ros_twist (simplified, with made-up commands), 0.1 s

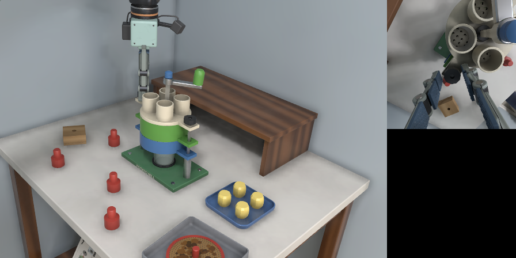R 581 104 184, -1 0 -100, -62 -79 1, 40. Base. Camera -9 -680 607, 62 63 -48, 73 -68 6

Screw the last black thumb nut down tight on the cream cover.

twist: {linear: {x: -0.004, y: 0.001, z: -0.006}, angular: {x: -0.01, y: 0.02, z: 2.21}}
gripper: {position: 0.040}
cmd_vel: {linear: {x: 0.000, y: 0.000}, angular: {z: 0.00}}
